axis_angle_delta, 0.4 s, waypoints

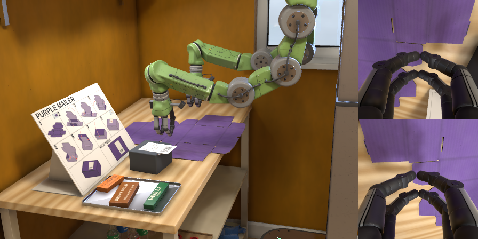R 555 -158 76, 0 22 -98, 1 98 22, 0, tips 18 -10 145, 18 5 144, -18 7 144, -18 -7 144. L 555 223 75, 0 -23 -97, 0 97 -23, 0, tips 18 10 144, 18 -5 143, -18 -7 144, -18 7 144. Base. Camera -41 1767 656, 31 -90 -31, -95 -32 -4

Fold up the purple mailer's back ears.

right position: 0.4 0.0 -2.4; gripper: 1.5; thumb: 0.0 -0.5 0.2; index: 0.0 1.0 0.3; middle: 0.0 0.9 0.2; ring: 0.0 -0.9 0.2
left position: 0.4 -0.1 -2.4; rotation: 0.45 -0.34 -0.83 0.3; gripper: 1.6; thumb: 0.0 0.6 0.2; index: 0.0 -1.1 0.3; middle: 0.0 -0.9 0.2; ring: 0.0 0.9 0.2
base: 0.0 0.0 0.0
